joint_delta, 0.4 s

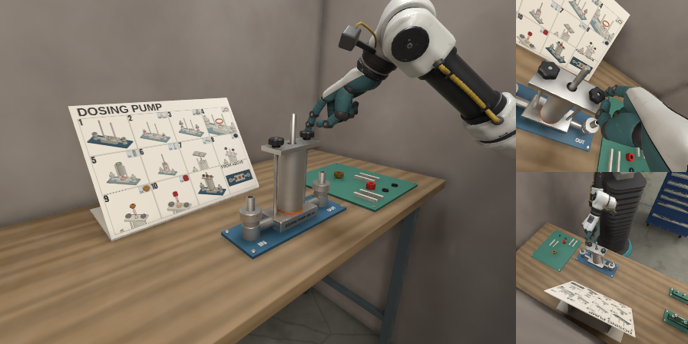R joints 15 14 113 -15 -103 45, 445 -374 1024, 1 0 -100, 61 -79 1, 0, tips 32 78 95, 28 119 117, 5 40 64, -10 38 59, -22 37 54. Torso joints 443. Base. Camera 542 183 1133, 11 -94 -33, -99 -12 -1

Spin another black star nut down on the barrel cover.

R504441505440497474500t500500500i498493503m500500501r500500500l500500500 B500500500
